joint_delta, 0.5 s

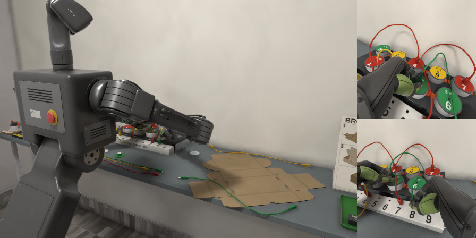R joints 60 28 -83 83 32 -25 92, 586 18 870, 7 69 -72, 100 -1 8, 0, tips 18 36 125, 17 51 126, 7 45 62, -10 42 56, -22 42 51. L joints 42 28 -54 90 1 -59 116, 642 126 892, 53 -48 -70, -72 -69 -7, 0, tips 17 -38 124, 16 -58 125, 6 -45 62, -10 -43 56, -22 -41 51. Torso joints 429. Base. Camera -524 -746 1339, 83 49 -26, 51 -86 0

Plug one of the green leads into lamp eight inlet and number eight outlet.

R491496483468490549470500t500523491i504478490m500501500r499501499l500500500 L501499500497502501499500t503475489i505526488m500500500r500500500l500500500 B500500500
